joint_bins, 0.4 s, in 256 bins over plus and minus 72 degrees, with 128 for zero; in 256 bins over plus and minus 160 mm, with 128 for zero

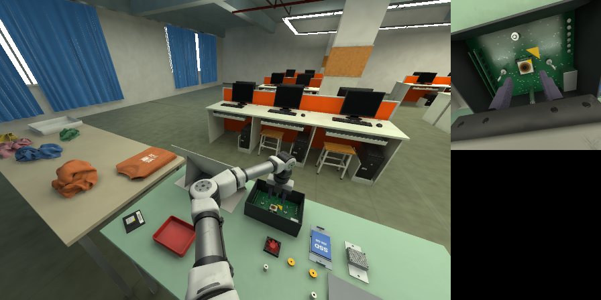R joints -27 85 87 83 96 92 -37, 807 -147 94, 0 0 -100, -33 -95 0, 50. Torso joints 658. Base. Camera 259 15 673, 85 14 -51, 16 -99 0

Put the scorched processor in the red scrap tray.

128 124 130 127 132 125 129 117 125 128 128 128
